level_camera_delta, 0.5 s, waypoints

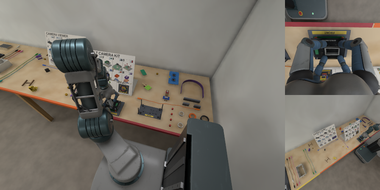R -232 692 509, -1 100 0, -50 0 87, 55, tips 0 -37 157, 37 0 157, 0 37 157, -38 0 157. Base. Head -74 50. Camera 751, 0 77 64, 100 0 0

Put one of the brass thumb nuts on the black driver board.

R500455500500500500499t500500501i500500500m500499500r501500500
